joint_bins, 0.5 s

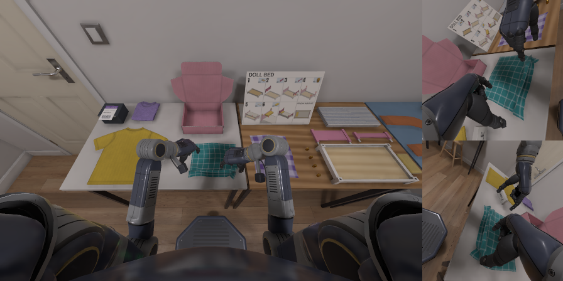R joints -12 3 11 109 36 -99 -65, 361 -88 881, 0 0 -100, 25 97 0, 46, tips 15 4 126, 15 88 127, 6 43 73, -10 40 65, -21 39 59. L joints -20 1 14 114 20 -84 -32, 403 94 894, 0 0 -100, -75 67 0, 55, tips 15 1 125, 15 -94 126, 6 -44 74, -10 -40 66, -21 -39 60. Torso joints 637. Base. Head 0 56. Camera 103 0 1486, 56 0 -83, 0 -100 0

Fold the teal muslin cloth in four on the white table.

128 123 127 118 128 139 116 72 129 144 127 129 112 127 128 128 126 128 128 126 128 129 126 133 125 131 119 154 118 76 110 128 121 128 128 134 128 128 128 129 128 128 128 128 128 128 128 128 128 128 128 128
